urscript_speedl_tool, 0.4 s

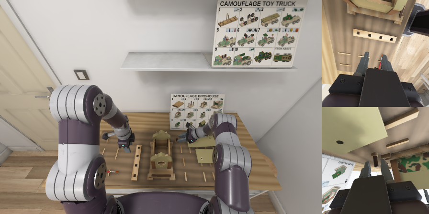R 143 808 511, -69 71 17, -26 -1 -97, 30. L -181 650 356, 0 100 0, -1 0 -100, 36. Base. Camera 863, 0 69 73, 100 0 0

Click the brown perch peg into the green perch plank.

speedl(in_tool([0.002, 0.000, 0.048, -0.01, 0.00, 0.01]), a=5) # right
rq_move(173) # right
speedl(in_tool([0.000, -0.001, 0.001, 0.00, 0.00, 0.00]), a=5) # left
rq_move(156) # left
set_base([0.000, 0.000, 0.000])
